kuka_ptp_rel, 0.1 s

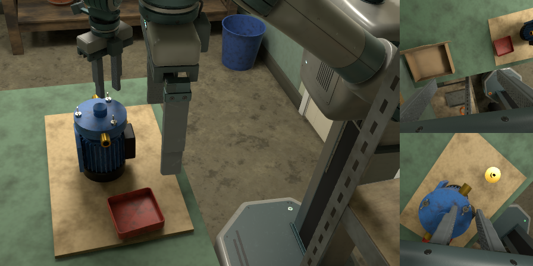R joints 114 13 -118 79 -61 75 111, 676 -50 1070, 0 0 -100, -82 -57 0, 40. L joints 123 -8 83 58 -114 -115 -58, 620 452 1374, 0 0 -100, 0 -100 0, 128. Torso joints 729. Camera 698 886 1761, -21 -72 -66, -97 20 9

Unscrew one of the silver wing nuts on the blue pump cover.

R: PTP_REL {A1 -0.46, A2 0.00, A3 -0.23, A4 0.22, A5 -0.39, A6 -0.56, A7 0.21}
